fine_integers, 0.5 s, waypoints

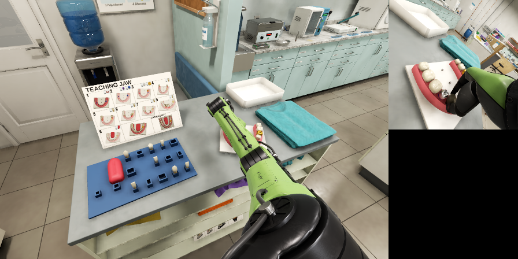R 449 -611 61, -6 3 -100, -33 -94 -1, 11, tips 15 28 124, 16 64 126, 6 44 69, -10 41 61. Base. Head -42 42. Camera 112 -56 662, 55 -50 -67, -67 -74 0
44855,-61141,6128,-30753,5264,958,1101,1534,2793,12420,1568,6355,12575,605,4433,6862,-1007,4100,6064,0,0,0,-7317,7324

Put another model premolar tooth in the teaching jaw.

44905,-61164,5675,-30799,5273,846,0,1526,3315,12310,1532,5840,12450,593,4414,6889,-1006,4106,6064,-1,0,2,-7317,7324
